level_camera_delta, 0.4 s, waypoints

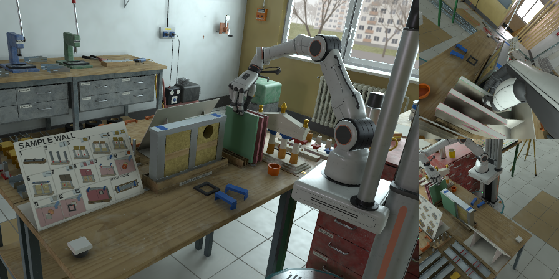R 205 494 1681, 0 100 0, -70 0 -71, 7, tips 21 52 177, 33 81 178, 9 81 178, -14 58 88, -30 57 79. Base. Camera 759, 3 36 93, 100 -9 0

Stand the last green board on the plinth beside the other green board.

R490410490499500500493t502523492i498489496m499489495r500501494l500501496 B500501500
